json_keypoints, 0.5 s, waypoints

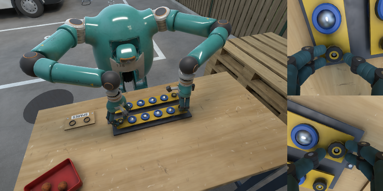R 460 -104 908, 0 -1 -100, 43 -90 1, 30, tips 0 -24 145, 12 24 147, -12 23 147. L 458 206 909, 0 0 -100, -97 24 0, 27, tips 0 22 144, 12 -22 146, -12 -22 146. Base. Camera 924 -73 1493, -70 14 -70, 24 97 -5
{"right": {"points": [459.5, -102.6, 1028.0, 449.1, -80.9, 907.8, 470.4, -126.2, 908.2], "thumb": [0.0, -23.5, 145.3], "index": [11.5, 24.0, 146.7], "middle": [-11.5, 23.5, 146.7]}, "left": {"points": [458.2, 205.5, 1029.4, 435.8, 211.5, 909.3, 481.0, 200.3, 909.4], "thumb": [0.0, 21.6, 144.2], "index": [11.5, -22.1, 146.5], "middle": [-11.5, -22.0, 146.3]}, "base": [0.0, 0.0, 0.000]}

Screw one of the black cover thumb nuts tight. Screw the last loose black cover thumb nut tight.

{"right": {"points": [458.8, -104.4, 1030.1, 432.7, -107.0, 910.3, 483.7, -103.7, 910.0], "thumb": [0.0, -24.8, 145.2], "index": [11.5, 23.4, 146.6], "middle": [-11.5, 22.9, 146.6]}, "left": {"points": [459.1, 203.4, 1031.5, 443.5, 182.8, 911.5, 473.5, 224.9, 911.5], "thumb": [0.0, 24.8, 145.2], "index": [11.5, -24.1, 146.5], "middle": [-11.5, -24.1, 146.3]}, "base": [0.1, 0.0, 0.000]}
